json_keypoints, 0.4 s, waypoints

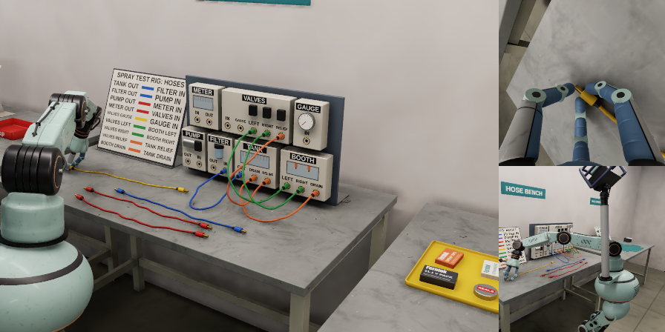R 499 545 18, -12 45 -88, 22 -86 -47, 18, tips 0 -21 146, 16 6 147, -12 4 145. Base. Camera -787 -1092 748, 79 50 -35, 53 -85 1
{"arm": {"points": [513.8, 491.4, 123.9, 494.7, 561.5, 26.5, 502.9, 528.9, 8.9], "thumb": [0.0, -21.1, 146.2], "index": [16.3, 5.6, 146.8], "middle": [-11.9, 4.0, 145.1]}, "base": [0.0, 0.0, 0.000]}

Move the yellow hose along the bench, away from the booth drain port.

{"arm": {"points": [515.1, 488.2, 147.2, 496.1, 558.4, 49.8, 504.1, 525.0, 31.9], "thumb": [0.0, -19.9, 146.2], "index": [16.5, 6.4, 146.4], "middle": [-12.4, 5.0, 144.8]}, "base": [-0.3, -0.1, 0.000]}
